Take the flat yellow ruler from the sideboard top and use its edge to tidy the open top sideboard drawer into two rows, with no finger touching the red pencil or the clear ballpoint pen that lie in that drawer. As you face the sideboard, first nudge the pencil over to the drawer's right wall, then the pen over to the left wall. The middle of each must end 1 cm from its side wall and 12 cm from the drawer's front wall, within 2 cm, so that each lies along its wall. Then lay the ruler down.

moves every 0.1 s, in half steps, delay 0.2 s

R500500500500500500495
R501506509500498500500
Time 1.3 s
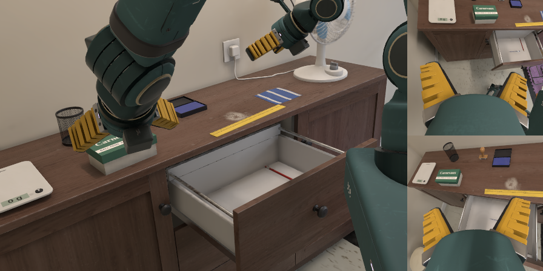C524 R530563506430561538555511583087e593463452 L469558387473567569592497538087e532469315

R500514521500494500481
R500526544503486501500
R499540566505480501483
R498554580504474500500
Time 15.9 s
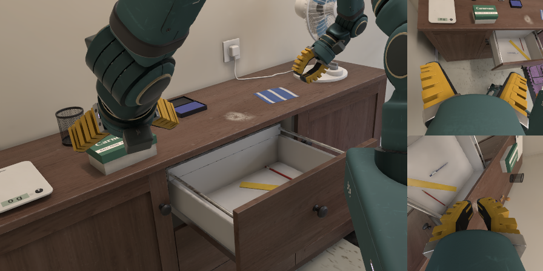C524 R562594542427565481434425499013e577501496 L469558387473567569592497538087e532469315

R476572491477530500500
R477572493478530499500
R477572493478530499504
R478570494478532499500
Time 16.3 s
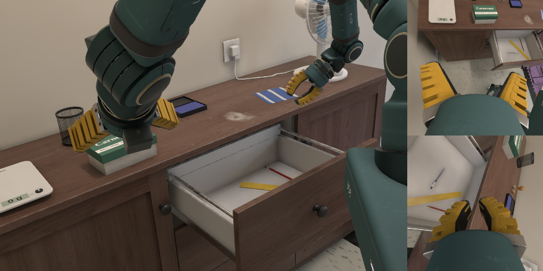C524 R556609540423563487436428527017e575510501 L469558388473567569592497538087e532469315

R476572495478532499500e484550516
R475572496478530499500e481554516
R476572498477530500504
R477568500479530500500
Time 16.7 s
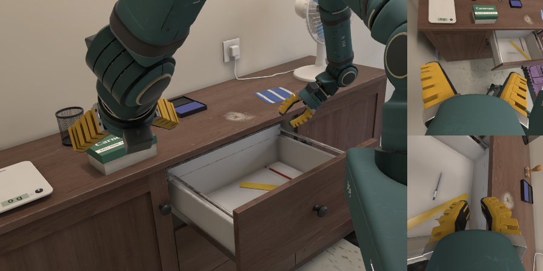C524 R551625539422562494445435552023e571521505 L469558387473567569592497538087e532469315

R477568500479532500500
R475566501478532499500
R473566502478530499505
R474564503478530499500
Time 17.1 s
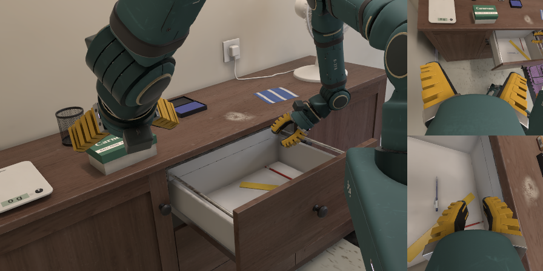C524 R545642539422562503461448576035e570532507 L469558387473567569592497538087e532469315

R475560505478530499500
R474556506478530499500
R472556507477530500505
R472554507477530500500
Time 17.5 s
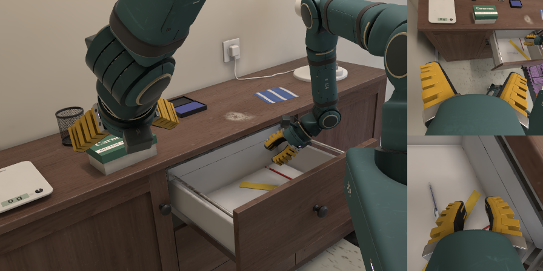C524 R540653540423563509477460589037e568543508 L469558387473567569592497538087e532469315

R472552507478532499500
R473546509478532499500
R471542510478530499504
R470538513478530499500
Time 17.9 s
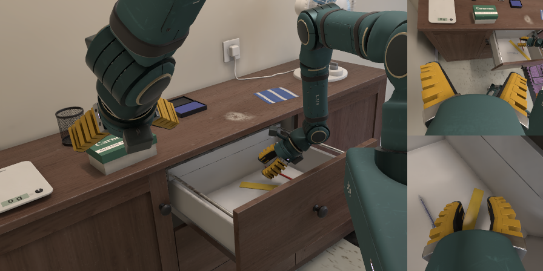C524 R534665541426566515499476597044e566553507 L469558387473567569592497538087e532469315

R468536512478530499500
R470530513479530500500
R472524512481528499500
R482516508487520498500
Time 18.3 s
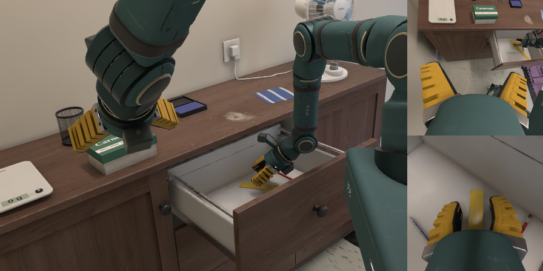C524 R527672544430569520521493598050e563559506 L469558387473567569592497538087e532469315

R487508505493512500503
R494504501496506500500
R498502501
hold
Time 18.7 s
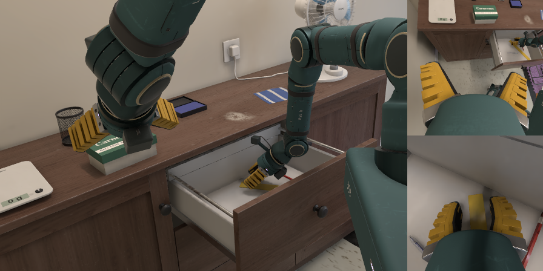C524 R524675545433571522531500595050e562561505 L469558387473567569592497538087e532469315

hold
R500500500
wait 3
R498502501500500500496
R497504502
R494508501
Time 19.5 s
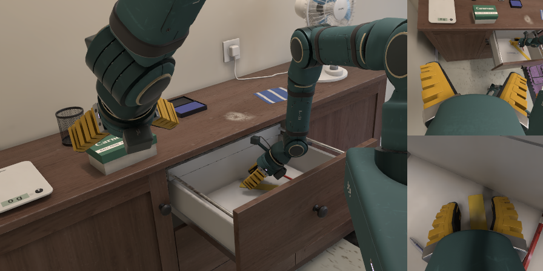C524 R524675545433571522531500595054e562562505 L469558387473567569592497538087e532469315

R492510502
R490512503500500500492
R491510505500500500491
R493510504
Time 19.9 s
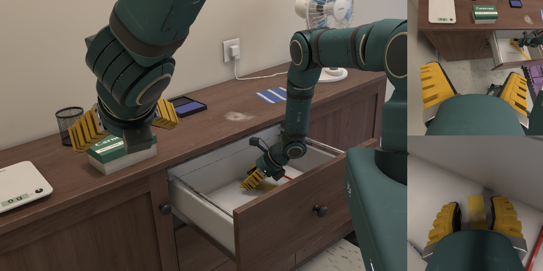C524 R523677546433571522531500595049e562564505 L469558387473567569592497538087e532469315

R495506503
hold
hold
R500500500500500500483
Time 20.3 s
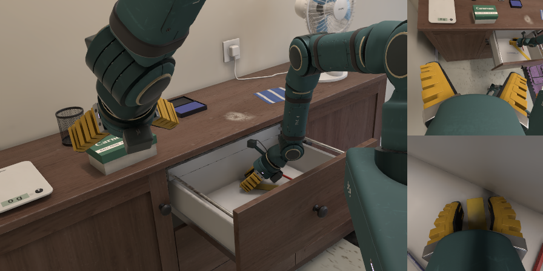C524 R521678547433571522531500595045e561566504 L469558387473567569592497538087e532469315

hold
hold
hold
hold
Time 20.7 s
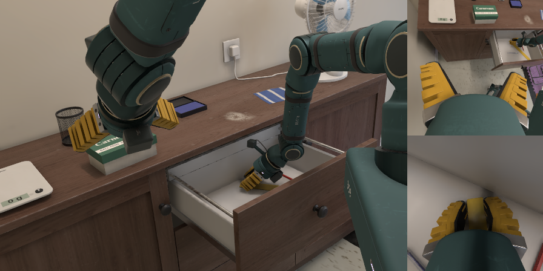C524 R521678547433571522531500595031e561566504 L469558387473567569592497538087e532469315

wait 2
R500496500
R500492500
R502488499e494488501
R502488499e491490501
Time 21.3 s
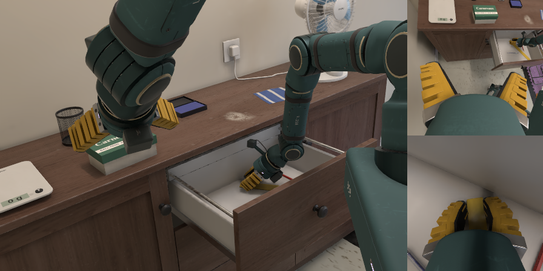C524 R521678547433571522531500595031e561565504 L469558388473567569592497538087e532469315

R502490499
R502492499
R503494501
hold
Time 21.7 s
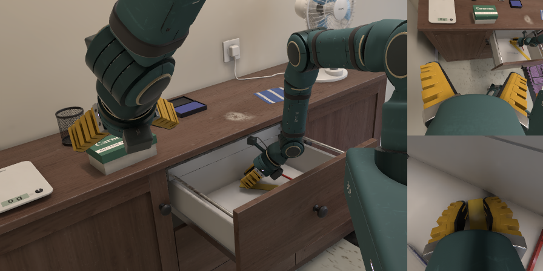C524 R522676546433571522531500595031e560563504 L469558387473567569592497538087e532469315

hold
hold
R500502500
R500506500
R498510501
